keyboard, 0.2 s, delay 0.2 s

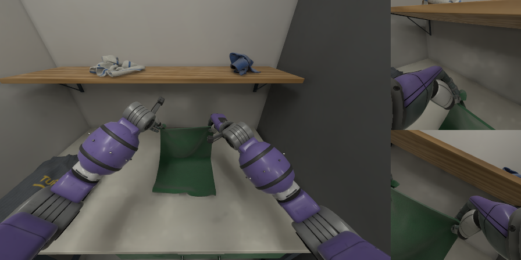R 71 344 512, -20 82 54, -9 -56 82, 0, tips 16 43 122, 19 57 125, 4 57 125, -13 52 122. L -161 326 508, 39 77 50, 78 0 -62, 0, tips 17 -43 122, 19 -58 125, 4 -56 125, -13 -51 122. Base. Head 0 34. Camera 1379, 0 56 83, 100 0 0

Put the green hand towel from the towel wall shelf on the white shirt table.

R> f14 w16 L> a1 f14 w16
